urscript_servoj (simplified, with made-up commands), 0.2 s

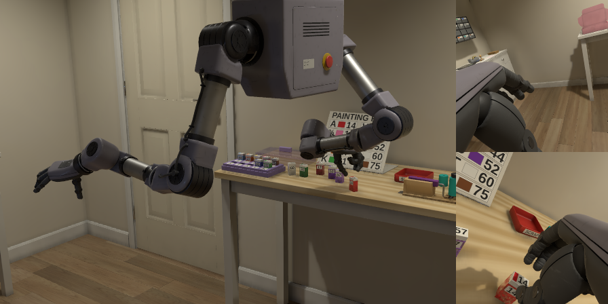R joints -49 0 124 -47 -103 118, 42 -414 78, -14 -27 -95, -44 -85 30, 29, tips 15 25 124, 22 69 125, 5 69 125, -11 40 66, -27 38 59. L joints -5 23 99 -10 -40 62, 532 435 123, 49 -8 -87, -72 -60 -34, 96, tips 15 12 123, 26 -105 124, 5 -106 125, -16 -106 122, -40 -102 103. Torso joints 681. Base. Camera -896 1216 572, 67 -71 -22, -73 -68 -3
right: servoj([-0.8612, 0.0084, 2.1727, -0.8267, -1.7914, 2.0681])
right: rq_move(178)
right: set_thumb([0.015, 0.025, 0.124])
right: set_index([0.022, 0.069, 0.125])
right: set_middle([0.005, 0.069, 0.125])
right: set_ring([-0.011, 0.040, 0.066])
right: set_little([-0.027, 0.038, 0.059])
left: servoj([-0.0821, 0.3930, 1.7335, -0.1799, -0.7000, 1.0819])
left: rq_move(0)
left: set_thumb([0.015, 0.012, 0.123])
left: set_index([0.026, -0.105, 0.124])
left: set_middle([0.005, -0.106, 0.125])
left: set_ring([-0.016, -0.106, 0.122])
left: set_little([-0.040, -0.102, 0.103])
set_torso([0.681])
set_base([0.000, 0.000, 0.0000])

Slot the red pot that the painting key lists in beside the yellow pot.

right: servoj([-0.8607, 0.0350, 2.1277, -0.7954, -1.7715, 2.1109])
right: rq_move(177)
right: set_thumb([0.015, 0.024, 0.124])
right: set_middle([0.005, 0.068, 0.125])
right: set_ring([-0.012, 0.040, 0.065])
